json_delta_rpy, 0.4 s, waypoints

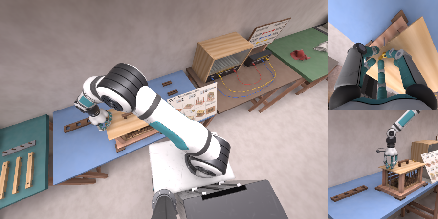R 410 487 234, 0 0 -100, 12 -99 0, 36, tips 0 -28 146, 18 -1 148, 22 30 146, -12 6 145, -27 -9 146. Base. Camera 6 175 1004, 49 -10 -87, -19 -98 0

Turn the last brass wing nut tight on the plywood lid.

{"arm": {"position": {"x": -2.7, "y": -3.5, "z": 12.0}, "rotation": {"roll": 0.0, "pitch": 0.0, "yaw": 47.1}, "grip": 0.25, "thumb": {"thumb_x": 0.0, "thumb_y": 0.4, "thumb_z": 0.1}, "index": {"index_x": -2.5, "index_y": -3.8, "index_z": -1.5}, "middle": {"middle_x": 0.3, "middle_y": 0.0, "middle_z": -0.7}, "ring": {"ring_x": 2.8, "ring_y": 7.1, "ring_z": 1.4}, "little": {"little_x": 0.5, "little_y": 0.4, "little_z": 0.1}}, "base": {"forward": 0.1, "left": -0.2, "turn_left": 0.0}}
